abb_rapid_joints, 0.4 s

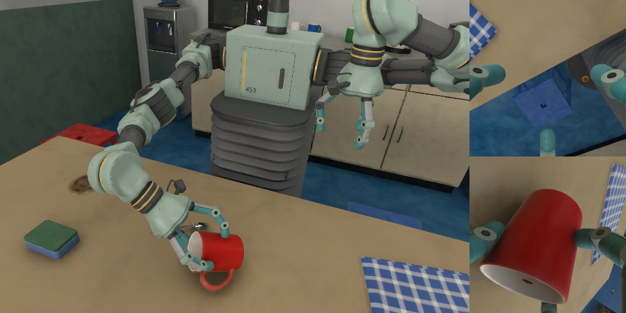R joints 77 3 -63 31 -102 99 97, 627 55 810, -18 72 -67, 34 68 65, 73, tips 0 -53 146, 32 17 145, -37 23 146. L joints 112 55 -79 121 -115 137 -71, 369 262 1002, 0 0 -100, 0 -100 0, 92, tips 0 54 147, 47 -27 147, -46 -27 147. Torso joints 224. Camera 1044 238 1301, -81 -28 -52, -35 93 5
T_ROB_R: MoveAbsJ [76.9,2.9,-63.4,31.1,-102.0,99.4,97.4], vmax, fine, tool0;
T_ROB_R: g_MoveTo 73.4;
T_ROB_R: Set_thumb [0.0,-53.4,146.5];
T_ROB_R: Set_index [32.5,17.3,145.5];
T_ROB_R: Set_middle [-37.2,23.4,146.0];
T_ROB_L: MoveAbsJ [112.5,55.0,-79.2,120.7,-114.9,137.2,-70.7], vmax, fine, tool0;
T_ROB_L: g_MoveTo 91.6;
T_ROB_L: Set_thumb [0.0,54.1,146.5];
T_ROB_L: Set_index [46.6,-26.8,146.6];
T_ROB_L: Set_middle [-46.3,-26.8,146.7];
Set_torso [223.6];

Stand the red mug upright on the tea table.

T_ROB_R: MoveAbsJ [81.7,5.6,-69.0,46.3,-109.0,97.3,107.2], vmax, fine, tool0;
T_ROB_R: g_MoveTo 58.4;
T_ROB_R: Set_thumb [0.0,-26.9,141.5];
T_ROB_R: Set_index [22.5,6.3,141.5];
T_ROB_R: Set_middle [-17.2,-2.6,137.0];
T_ROB_L: MoveAbsJ [112.5,55.1,-79.1,120.8,-114.8,137.3,-70.6], vmax, fine, tool0;
T_ROB_L: g_MoveTo 83.6;
T_ROB_L: Set_thumb [0.0,48.6,146.6];
T_ROB_L: Set_index [41.5,-24.6,146.7];
T_ROB_L: Set_middle [-42.2,-24.6,145.8];
